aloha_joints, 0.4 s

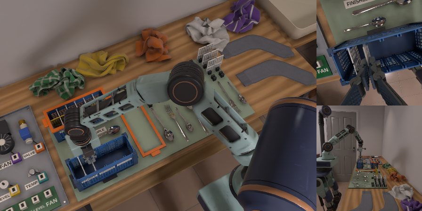R joints -26 47 35 85 -30 57 -110, 402 427 986, 0 0 -100, -1 -100 0, 2. Torso joints 431. Base. Camera -107 456 2134, 44 -27 -86, -49 -87 2
[-0.455, 0.827, 0.618, 1.484, -0.527, 1.003, -1.926, 0.01, 0.431, 0.000, 0.000, 0.000]

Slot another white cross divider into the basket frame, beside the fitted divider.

[-0.468, 0.874, 0.592, 1.500, -0.557, 0.938, -1.906, 0.00, 0.431, 0.000, 0.000, 0.000]
